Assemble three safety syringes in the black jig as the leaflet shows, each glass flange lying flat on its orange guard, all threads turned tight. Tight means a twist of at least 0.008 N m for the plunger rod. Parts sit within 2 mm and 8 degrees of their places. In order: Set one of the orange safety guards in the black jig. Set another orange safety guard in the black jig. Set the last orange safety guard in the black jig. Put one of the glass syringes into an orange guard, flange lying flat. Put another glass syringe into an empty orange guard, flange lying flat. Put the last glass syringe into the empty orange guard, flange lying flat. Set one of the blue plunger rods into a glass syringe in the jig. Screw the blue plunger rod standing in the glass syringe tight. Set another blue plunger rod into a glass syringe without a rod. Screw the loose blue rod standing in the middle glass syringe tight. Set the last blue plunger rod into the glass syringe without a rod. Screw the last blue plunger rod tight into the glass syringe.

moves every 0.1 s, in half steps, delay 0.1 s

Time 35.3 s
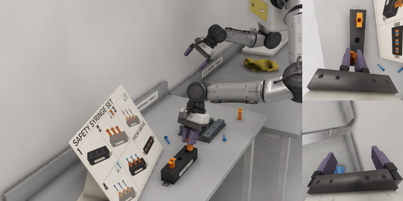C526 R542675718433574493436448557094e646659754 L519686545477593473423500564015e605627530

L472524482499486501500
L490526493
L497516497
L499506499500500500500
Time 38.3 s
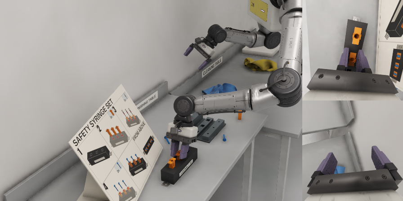C526 R542675718433574493436448557094e646659754 L511697540482594470415501553023e597634538

hold
hold
L500476503500500500508
L507452510500504500500e506476477
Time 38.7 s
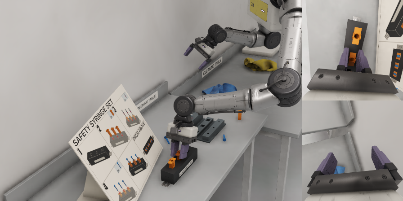C526 R542675718433574493436448557094e646659754 L511696540482594470415501553023e597634538

L529454539500518500500
L557470570500534500500
L568488588501552499500
L563496586501568499500
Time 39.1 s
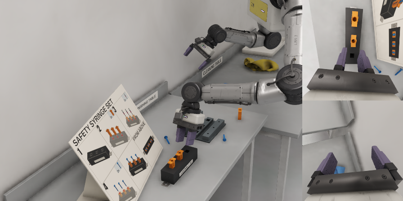C526 R542675718433574493436448557094e645659754 L517688548478593472423501564031e602629532

L561500580501574499500
L561502580501576499500
L562502582501576499500
L562502582501574499500
